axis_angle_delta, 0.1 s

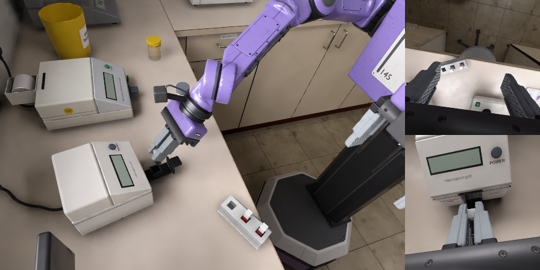R 769 -19 99, 63 12 -77, 19 -98 0, 12. L 485 215 287, 0 0 -100, 0 100 0, 94. Camera 815 313 573, -26 -58 -77, -95 30 9

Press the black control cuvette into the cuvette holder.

right position: 0.5 0.1 -1.1; gripper: 0.0
left position: 0.0 0.0 0.0
